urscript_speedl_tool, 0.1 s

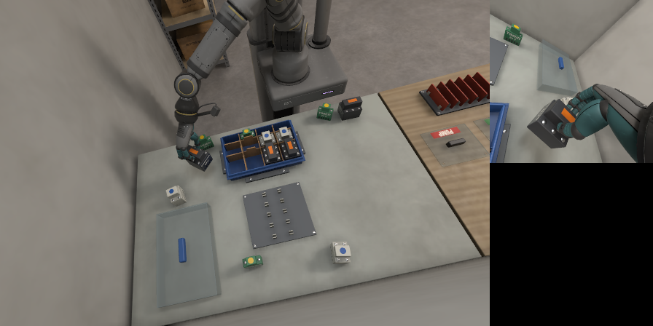R -269 614 380, 0 100 0, -51 0 -86, 23, tips 13 20 104, 18 55 106, 3 56 105. Base. Camera 773, -15 87 46, 99 17 0

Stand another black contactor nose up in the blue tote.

speedl(in_tool([0.075, -0.063, 0.001, -0.03, 0.00, 0.69]), a=5)
rq_move(230)
set_thumb([0.000, 0.000, 0.000])
set_index([0.000, 0.000, 0.000])
set_middle([0.000, 0.000, 0.000])
set_base([0.000, 0.000, 0.00])
